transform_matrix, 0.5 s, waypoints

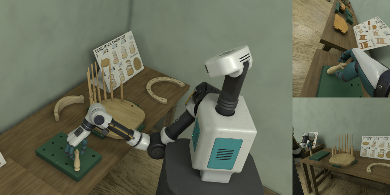R 547 -138 153, 2 3 -100, 78 63 4, 33, tips 15 23 124, 24 70 125, 6 71 125, -10 41 66, -22 39 60. Base. Camera 348 838 1244, -6 -80 -60, -99 -1 12
matrix: -0.631 0.775 0.022 0.547 0.776 0.631 0.029 -0.138 0.008 0.036 -0.999 0.153; gripper: 0.033; thumb: 0.015 0.023 0.124; index: 0.024 0.070 0.125; middle: 0.006 0.071 0.125; ring: -0.010 0.041 0.066; little: -0.022 0.039 0.060
base: 0.000 0.000 0.000

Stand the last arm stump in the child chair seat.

matrix: -0.631 0.776 0.025 0.547 0.776 0.630 0.028 -0.138 0.006 0.037 -0.999 0.151; gripper: 0.021; thumb: 0.015 0.028 0.124; index: 0.024 0.063 0.125; middle: 0.006 0.063 0.125; little: -0.021 0.039 0.060
